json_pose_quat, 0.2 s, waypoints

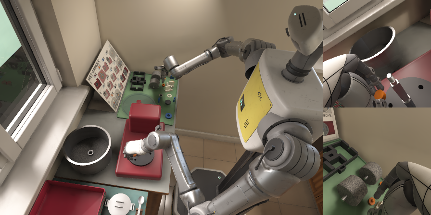R 478 -565 105, 2 10 -99, 21 -97 -9, 10, tips 15 32 134, 17 70 136, 7 47 80, -11 43 71. L 551 51 142, 0 -9 -100, -100 -5 0, 14, tips 16 -35 134, 25 -65 135, 6 -64 134, -11 -60 131. Base. Camera 433 550 1101, 2 -65 -76, -99 -12 8
{"right": {"position": [0.478, -0.565, 0.105], "rotation": [0.049, -0.993, -0.104, -0.013], "gripper": 0.010, "thumb": [0.015, 0.032, 0.134], "index": [0.017, 0.070, 0.136], "middle": [0.007, 0.047, 0.080], "ring": [-0.011, 0.043, 0.071]}, "left": {"position": [0.551, 0.051, 0.142], "rotation": [0.031, 0.724, -0.689, 0.031], "gripper": 0.014, "thumb": [0.016, -0.035, 0.134], "index": [0.025, -0.065, 0.135], "middle": [0.006, -0.064, 0.134], "ring": [-0.011, -0.060, 0.131]}, "base": [0.000, 0.000, 0.000]}

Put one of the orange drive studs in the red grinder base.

{"right": {"position": [0.471, -0.605, 0.073], "rotation": [0.004, -0.995, -0.096, -0.005], "gripper": 0.011, "thumb": [0.016, 0.032, 0.134]}, "left": {"position": [0.549, 0.048, 0.122], "rotation": [0.004, 0.727, -0.686, 0.000], "gripper": 0.000, "thumb": [0.016, -0.048, 0.130], "index": [0.023, -0.056, 0.132], "middle": [0.006, -0.061, 0.133]}}
